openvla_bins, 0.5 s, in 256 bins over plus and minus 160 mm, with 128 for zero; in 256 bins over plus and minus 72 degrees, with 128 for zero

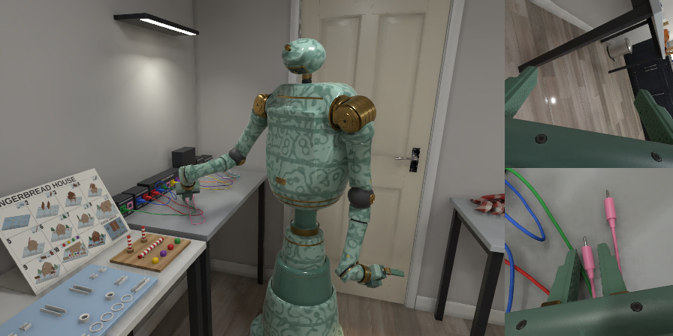R -326 150 1566, -18 59 79, 96 -7 28, 21. L 547 441 1248, 91 25 33, 41 -55 -73, 110. Base. Camera 1437, 1 -97 -26

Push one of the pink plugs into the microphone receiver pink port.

128 132 129 128 128 128 1 128 128 128 128 128 128 255 128 128 128
